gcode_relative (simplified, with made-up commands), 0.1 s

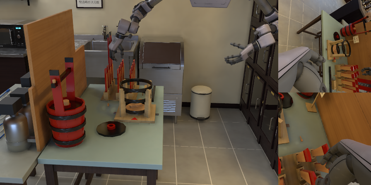R 327 -550 278, -35 10 -93, 69 -64 -33, 32, tips 15 23 125, 23 70 125, 5 71 125, -11 40 66, -27 37 60. L 278 163 364, -30 -95 -8, -72 17 67, 96, tips 15 12 123, 26 -105 124, 5 -106 125, -16 -106 122, -40 -102 103. Base. Camera 2154 190 795, -89 -29 -37, -31 95 0

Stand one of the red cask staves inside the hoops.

T1 G91 G1 X-17.3 Y-3.0 Z-6.6 A-2.7 B-0.6 C-5.1 S32.4
